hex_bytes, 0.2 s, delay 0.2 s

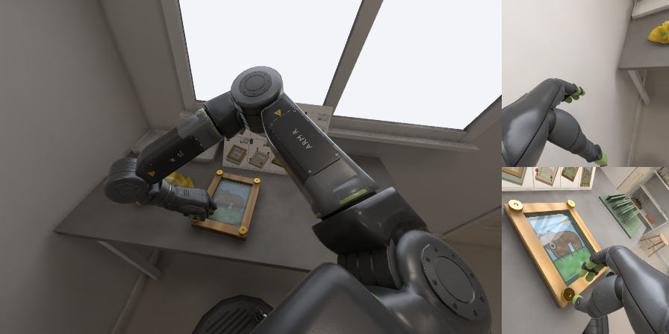R -131 463 259, 0 100 0, 96 0 27, 31, tips 15 24 124, 24 69 125, 6 70 125, -10 41 66, -22 39 59. L -480 194 -114, 0 100 0, 59 0 -81, 96, tips 15 12 123, 21 -106 124, 4 -106 125, -13 -107 122, -28 -104 102. Base. Head -36 41. Camera 542, 4 71 71, 100 -6 0

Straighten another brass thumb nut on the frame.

80E7FA806800800800AD78008008008008008008008008008008008008008008008047FE7FF800800800000800800800800800800800800800800800800800800800800800800800800
